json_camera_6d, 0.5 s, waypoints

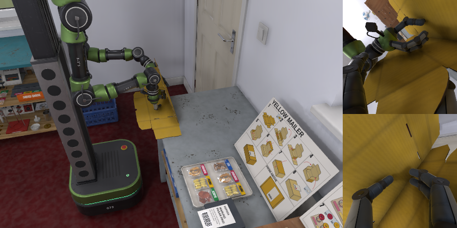R -60 -71 1589, 26 23 94, 27 -95 16, 33, tips 0 -22 143, 12 28 147, -12 28 147. L -76 -191 1577, 32 68 -66, 72 27 64, 126, tips 0 75 146, 12 -74 146, -12 -74 146. Base. Camera 977, -3 -77 -63
{"right": {"position": [-0.060, -0.071, 1.589], "rotation": [-0.928, -0.211, 0.307, 0.269, -0.950, 0.161], "gripper": 0.033, "thumb": [0.000, -0.022, 0.143], "index": [0.012, 0.028, 0.147], "middle": [-0.012, 0.028, 0.147]}, "left": {"position": [-0.076, -0.191, 1.577], "rotation": [-0.610, 0.683, 0.402, 0.723, 0.272, 0.635], "gripper": 0.126, "thumb": [0.000, 0.075, 0.146], "index": [0.012, -0.074, 0.146], "middle": [-0.012, -0.074, 0.146]}, "base": [0.000, 0.000, 0.000]}

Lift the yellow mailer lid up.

{"right": {"position": [-0.062, -0.060, 1.598], "rotation": [-0.935, -0.204, 0.289, 0.259, -0.952, 0.165], "gripper": 0.073, "thumb": [0.000, -0.061, 0.145], "index": [0.012, 0.028, 0.147], "middle": [-0.012, 0.028, 0.147]}, "left": {"position": [-0.021, -0.212, 1.625], "rotation": [-0.826, 0.546, 0.139, 0.464, 0.519, 0.718], "gripper": 0.126, "thumb": [0.000, 0.073, 0.147], "index": [0.012, -0.074, 0.146], "middle": [-0.012, -0.074, 0.146]}, "base": [0.000, 0.000, 0.000]}
